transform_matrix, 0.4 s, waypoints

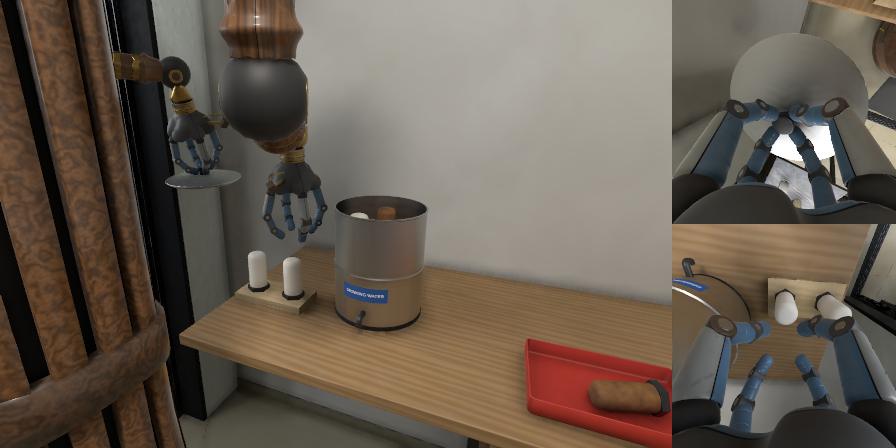R 483 12 203, 7 3 -100, 58 81 7, 59, tips 0 -39 179, 39 0 179, 0 39 179, -39 0 179. L 552 407 320, 31 11 -95, -37 -90 -23, 27, tips 0 24 176, 23 0 176, 0 -23 176, -23 0 176. Camera -272 -526 518, 83 46 -31, 49 -87 0
right matrix: -0.811 0.580 0.073 0.483 0.583 0.811 0.033 0.012 -0.040 0.069 -0.997 0.203; gripper: 0.059; thumb: 0.000 -0.039 0.179; index: 0.039 0.000 0.179; middle: 0.000 0.039 0.179; ring: -0.039 0.000 0.179
left matrix: 0.876 -0.372 0.308 0.552 -0.421 -0.900 0.109 0.407 0.237 -0.225 -0.945 0.320; gripper: 0.027; thumb: 0.000 0.024 0.176; index: 0.023 0.000 0.176; middle: 0.000 -0.023 0.176; ring: -0.023 0.000 0.176

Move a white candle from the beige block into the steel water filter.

right matrix: -0.813 0.583 -0.001 0.464 0.583 0.813 0.002 0.015 0.002 0.001 -1.000 0.178; thumb: 0.000 -0.040 0.179; middle: 0.000 0.040 0.179
left matrix: 0.875 -0.372 0.308 0.552 -0.421 -0.900 0.109 0.407 0.237 -0.225 -0.945 0.321; gripper: 0.012; thumb: 0.000 0.002 0.163; index: -0.013 -0.004 0.150; middle: 0.003 0.012 0.152; ring: 0.014 -0.002 0.147
